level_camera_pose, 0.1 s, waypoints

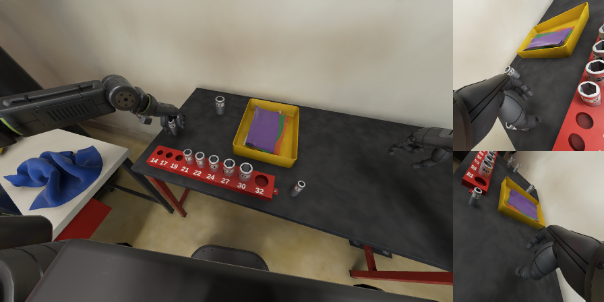R 466 324 229, 11 99 8, -61 0 80, 25, tips 12 13 105, 13 66 105, 5 37 62, -8 34 56, -18 33 50. L -187 385 406, 0 100 0, -71 0 -70, 37, tips 13 -15 104, 20 -64 105, 5 -64 105, -8 -34 55, -18 -33 50. Base. Head 8 52. Camera 502, 0 79 61, 100 0 0
R616581307511599508439500580025t500500500i500500500m500500500r500500500l500500500 L453596351500600500429500430037t500500500i500500500m500500500r500500500l500500500 B500500500 E500500

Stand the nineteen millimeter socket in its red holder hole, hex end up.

R617581307511599509439500579025r500500499 L447596363500600500426500433038r500500499
